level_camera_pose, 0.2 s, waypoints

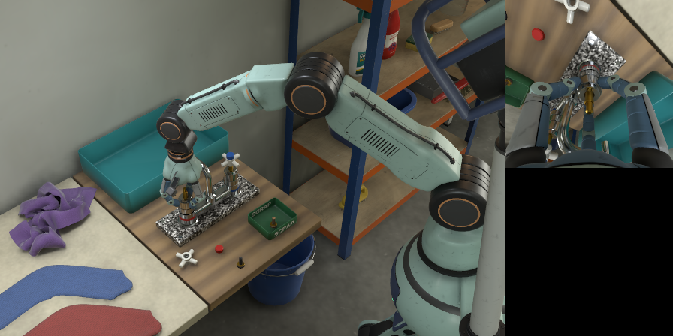R -169 1130 1107, 0 100 0, -75 0 66, 29, tips 0 -22 146, 19 12 146, -20 11 146. Base. Camera 1226, 0 68 74, 100 0 0
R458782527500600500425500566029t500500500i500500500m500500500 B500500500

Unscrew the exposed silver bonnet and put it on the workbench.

R458782527501600500402501519014t500521490i476485485m525486485
